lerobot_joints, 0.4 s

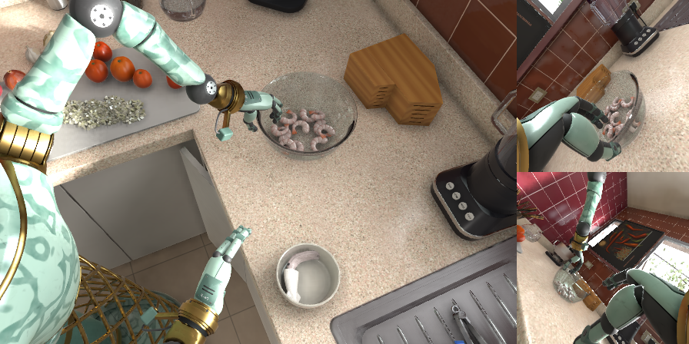R joints 29 37 127 123 -148 -24 14, 385 39 140, 40 60 -70, 37 59 71, 81, tips 13 -11 103, 18 88 105, 4 90 105. L joints 138 36 -3 106 29 24 -48, 465 342 106, 13 4 -99, -92 -36 -14, 36, tips 13 -15 105, 18 -64 105, 3 -63 105. Torso joints 736. Camera 416 -180 835, 3 48 -88, 100 -8 0
{"right_j1.pos": 29.1, "right_j2.pos": 36.9, "right_j3.pos": 127.5, "right_j4.pos": 122.6, "right_j5.pos": -148.2, "right_j6.pos": -23.9, "right_j7.pos": 14.1, "right_grip.pos": 100, "right_thumb_x.pos": 12.7, "right_thumb_y.pos": -10.5, "right_thumb_z.pos": 103.2, "right_index_x.pos": 17.8, "right_index_y.pos": 87.7, "right_index_z.pos": 104.7, "right_middle_x.pos": 3.6, "right_middle_y.pos": 89.9, "right_middle_z.pos": 105.2, "left_j1.pos": 137.5, "left_j2.pos": 35.8, "left_j3.pos": -3.1, "left_j4.pos": 105.8, "left_j5.pos": 28.8, "left_j6.pos": 23.7, "left_j7.pos": -47.8, "left_grip.pos": 44, "left_thumb_x.pos": 13.0, "left_thumb_y.pos": -15.3, "left_thumb_z.pos": 104.5, "left_index_x.pos": 17.9, "left_index_y.pos": -63.7, "left_index_z.pos": 105.2, "left_middle_x.pos": 3.1, "left_middle_y.pos": -63.4, "left_middle_z.pos": 104.9, "t1.pos": 736.5}

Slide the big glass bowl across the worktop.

{"right_j1.pos": 29.1, "right_j2.pos": 36.8, "right_j3.pos": 127.5, "right_j4.pos": 122.5, "right_j5.pos": -148.2, "right_j6.pos": -24.0, "right_j7.pos": 14.0, "right_grip.pos": 100, "right_thumb_x.pos": 12.8, "right_thumb_y.pos": -10.2, "right_thumb_z.pos": 103.2, "right_index_x.pos": 17.8, "right_index_y.pos": 88.8, "right_index_z.pos": 104.4, "right_middle_x.pos": 3.6, "right_middle_y.pos": 90.1, "right_middle_z.pos": 105.2, "left_j1.pos": 151.8, "left_j2.pos": 32.4, "left_j3.pos": -12.2, "left_j4.pos": 109.1, "left_j5.pos": 27.2, "left_j6.pos": 7.8, "left_j7.pos": -54.2, "left_grip.pos": 100, "left_thumb_x.pos": 12.9, "left_thumb_y.pos": 10.4, "left_thumb_z.pos": 102.6, "left_index_x.pos": 17.9, "left_index_y.pos": -88.4, "left_index_z.pos": 104.4, "left_middle_x.pos": 3.1, "left_middle_y.pos": -89.6, "left_middle_z.pos": 105.0, "t1.pos": 736.4}
